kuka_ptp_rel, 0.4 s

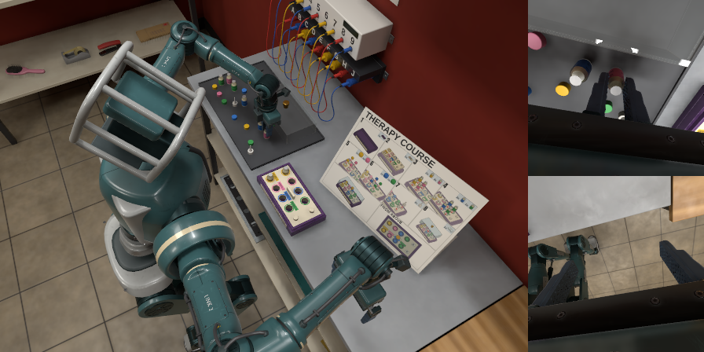R joints 18 118 -8 109 119 -92 13, 321 -452 1048, 0 0 -100, 0 -100 0, 110. L joints 104 46 -115 106 -85 73 -122, 448 212 849, 0 0 -100, 2 -100 0, 21. Torso joints 320. Base. Camera 20 -622 1937, 25 50 -83, 89 -45 0

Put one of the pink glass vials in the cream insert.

R: PTP_REL {A1 -0.03, A2 -0.06, A3 -0.07, A4 0.01, A5 -0.07, A6 0.07, A7 -0.01}
L: PTP_REL {A1 4.09, A2 -4.73, A3 2.84, A4 0.22, A5 4.96, A6 3.68, A7 4.08}
L: GRIP(15.0)
